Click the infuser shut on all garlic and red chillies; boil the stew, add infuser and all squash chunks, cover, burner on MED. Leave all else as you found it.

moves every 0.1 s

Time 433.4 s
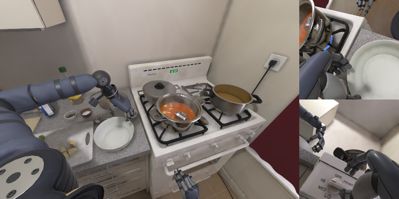C538 R537663302454499589502400500035t515522625i523572625m506572625r490540566l479539560e585631214 L464610353473595513404472509060t515491624i521416625m504416625r487415622l473413609e391556307 E532538

L485500533501482496500
L485499533502482496500
L485499533502482496500
L485500532502482496500
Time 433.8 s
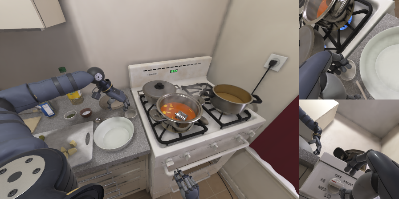C538 R537663302454499589502400500035t515522625i523572625m506572625r490540566l479539560e585631214 L458609367476597507404478481060t515491624i521416625m504416625r487415622l473413609e390556306 E532538

L485500532502482496500
L484500533501482496500
L485500533501482496500
L485500532502482497500
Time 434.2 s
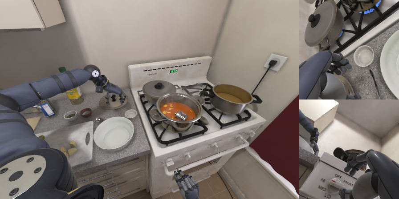C538 R537663302454499589502400500035t515522625i523572625m506572625r490540566l479539560e585631214 L451610382481598503412484455060t515491624i521416625m504416625r487415622l473413609e391556308 E532538

L485500532502482497500
L485499532502482496500
L485499532502482496500
L484500533502482496500
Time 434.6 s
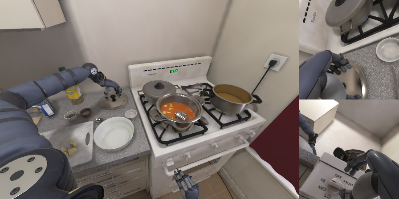C538 R537663302454499589502400500035t515522625i523572625m506572625r490540566l479539560e585631214 L445610396487599500427490432060t515491624i521416625m504416625r487415622l473413609e394557311 E532538

L484500532501482496500
L485500532502482496500
Re500500501 L485500532502482496500e511499512
L485500531502482497500
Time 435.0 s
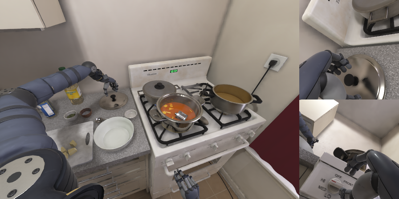C538 R537663302454499589502400500035t515522625i523572625m506572625r490540566l479539560e585631214 L438610410493600499448495415060t515491624i521416625m504416625r487415622l473413609e399558316 E532538

L486499530502482497500
L488505527501482496500
L488512524501482496500
L491514518502486497500
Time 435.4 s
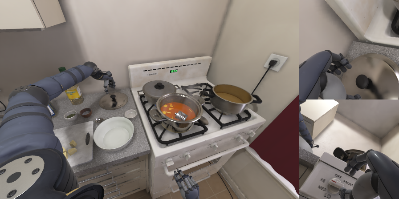C538 R537663302454499589502400500035t515522625i523572625m506572625r490540566l479539560e585631214 L433613422500600499473499404060t515491624i521416625m504416625r487415622l473413609e404559322 E532538

L496507509501493499500
L499501501
hold
L500500499
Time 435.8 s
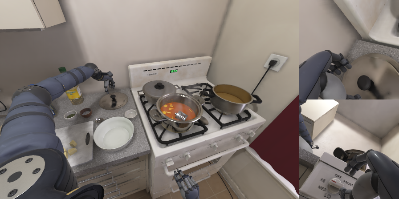C538 R537663302454499589502400500035t515522625i523572625m506572625r490540566l479539560e585631214 L432614423500600499476499403060t515491624i521416625m504416625r487415622l473413609e406559323 E532538

L502507499
L506520497501500500500
L507527496
L504525497
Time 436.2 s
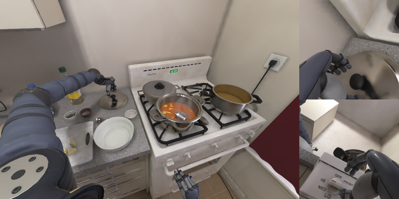C538 R537663302454499589502400500035t515522625i523572625m506572625r490540566l479539560e585631214 L434623422500600500476500403060t515491624i521416625m504416625r487415622l473413609e406561323 E532538

L502521499
L501519500
L501515500
L501508500
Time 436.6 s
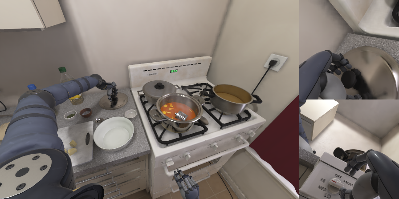C538 R537663302454499589502400500035t515522625i523572625m506572625r490540566l479539560e585631214 L435630422500600500476500403060t515491624i521416625m504416625r487415622l473413609e407564323 E532538

hold
hold
Lt500494500i500505500m500505500r500505500l500504500
hold
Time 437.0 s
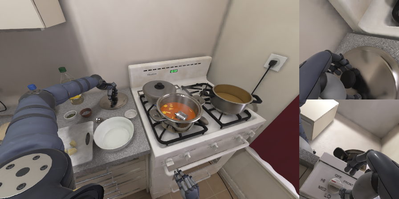C538 R537663302454499589502400500035t515522625i523572625m506572625r490540566l479539560e585631214 L435630422500600500476500403055t515488624i521418625m504418625r487418622l473416610e407564324 E532538

Lt500494500i500505500m500505500r500505500l500504500
Lt500496500i500505500m500505500r500505500l500503500
Lt500496500i500505500m500505500r500505500l500503500
Lt500497500i500505500m500505500r500505500l500503500
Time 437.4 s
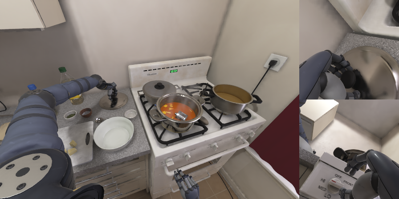C538 R537663302454499589502400500035t515522625i523572625m506572625r490540566l479539560e585631214 L435630422500600500476500403043t515482624i521425625m504425625r487424622l473420610e407564324 E532538

Lt500497500i500505500m500505500r500505500l500503500
Lt500497500i500505500m500505500r500505500l500503500
Lt500496500i500505500m500505500r500505500l500503500
Lt500496500i500499500m500505500r500505500l500503500
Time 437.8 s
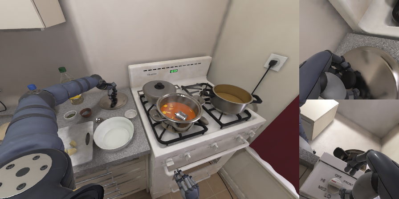C539 R537663302454499589502400500035t515522625i523572625m506572625r490540566l479539560e585631214 L435630422500600500476500403033t515478624i521430625m504431625r487431622l473424610e407564324 E532538

Lt500496500i500498500m500505500r500505500l500504500
Lt500496500m499500500r500505500
Lt500496500m500499500r500505500l500504500
Lt500496500r500505500l500504500
